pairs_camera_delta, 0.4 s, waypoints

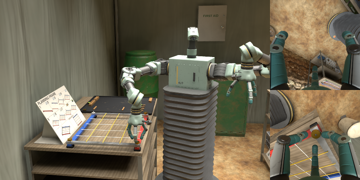R 9 274 1585, 2 97 26, -92 11 -37, 42, tips 0 -29 146, 25 14 146, -25 14 146. L 570 35 1452, 2 97 26, -86 -12 49, 142, tips 0 82 147, 71 -41 147, -71 -41 147. Base. Camera 743, -2 -97 -26

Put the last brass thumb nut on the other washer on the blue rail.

R: position x=-52 y=-39 z=+75 rotation rx=+0.8 ry=+7.9 rz=+4.2 grip=+2 thumb thumb_x=+0 thumb_y=-1 thumb_z=+0 index index_x=+1 index_y=+1 index_z=+0 middle middle_x=-1 middle_y=+0 middle_z=+0 | L: position x=+0 y=+0 z=+0 rotation rx=-0.1 ry=+0.0 rz=-0.1 | base forward=+0 left=+0 turn_left=+0.0
